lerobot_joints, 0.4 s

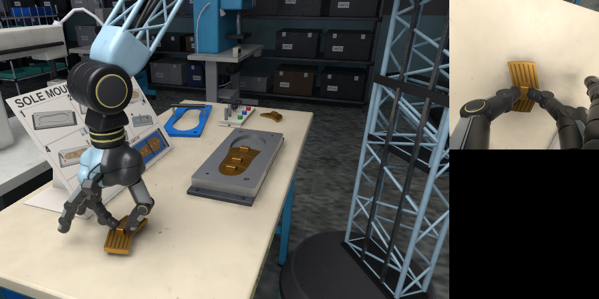R joints -10 100 20 42 -31 42 53, 834 250 42, 0 0 -100, 92 -39 0, 9, tips 0 -18 176, 30 107 170, 0 15 176, -30 107 170. Torso joints 977. Camera 773 834 454, -23 -88 -42, -97 26 0
{"j1.pos": -10.2, "j2.pos": 100.2, "j3.pos": 20.1, "j4.pos": 41.6, "j5.pos": -30.7, "j6.pos": 41.7, "j7.pos": 53.2, "grip.pos": 6, "thumb_x.pos": 0.0, "thumb_y.pos": -17.6, "thumb_z.pos": 175.7, "index_x.pos": 30.3, "index_y.pos": 106.8, "index_z.pos": 169.8, "middle_x.pos": 0.0, "middle_y.pos": 14.8, "middle_z.pos": 176.4, "ring_x.pos": -30.3, "ring_y.pos": 106.7, "ring_z.pos": 170.2, "t1.pos": 977.2}

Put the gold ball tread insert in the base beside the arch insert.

{"j1.pos": -7.8, "j2.pos": 88.5, "j3.pos": 14.7, "j4.pos": 63.6, "j5.pos": -28.8, "j6.pos": 31.6, "j7.pos": 68.0, "grip.pos": 0, "thumb_x.pos": 0.0, "thumb_y.pos": 11.8, "thumb_z.pos": 159.9, "index_x.pos": 30.3, "index_y.pos": 95.4, "index_z.pos": 176.4, "middle_x.pos": 0.0, "middle_y.pos": -25.3, "middle_z.pos": 152.8, "ring_x.pos": -30.3, "ring_y.pos": 97.5, "ring_z.pos": 174.9, "t1.pos": 977.4}
